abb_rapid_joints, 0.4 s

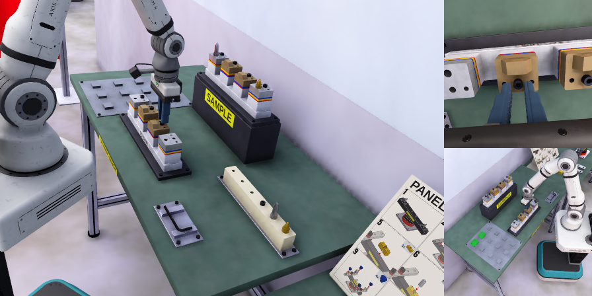R joints 20 17 132 0 31 13, 413 -130 113, 0 0 -100, 55 84 0, 16. Torso joints 556. Base. Camera -458 -724 691, 77 35 -53, 48 -87 13
MoveAbsJ [20.2,17.0,132.0,-0.1,31.1,13.0], vmax, fine, tool0;
g_MoveTo 15.6;
Set_torso [556.3];
Set_base [0.0,0.0,0.0];

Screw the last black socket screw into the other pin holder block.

MoveAbsJ [28.0,15.8,129.6,-0.1,34.6,5.1], vmax, fine, tool0;
g_MoveTo 21.0;
